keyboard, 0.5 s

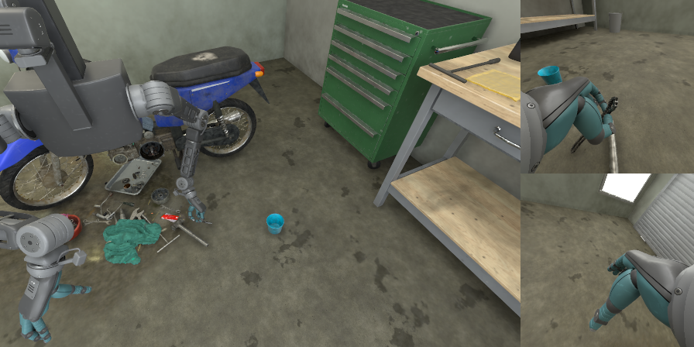R -471 687 201, 9 100 3, -45 7 -89, 96, tips 15 -12 123, 21 106 124, 4 106 125, -13 107 122. L -354 1196 801, -22 85 -48, -93 -4 35, 0, tips 19 -35 106, 19 -55 108, 7 -45 63, -10 -43 56. Base. Camera 1370, 0 72 70, 100 0 0

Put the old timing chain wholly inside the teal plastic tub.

L> d37 r69 s8 k6 e1 j2
